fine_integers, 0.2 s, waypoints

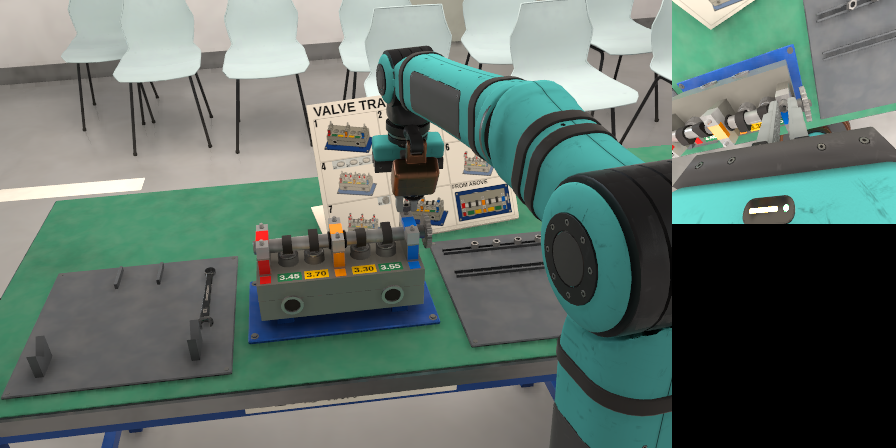R 646 131 964, 0 0 -100, 5 -100 0, 12. Camera -269 224 1500, 85 3 -53, 0 -100 -5
64637,13118,96388,-31375,-789,-49,1237

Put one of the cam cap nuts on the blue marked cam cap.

64650,13133,95975,-31377,-599,74,0
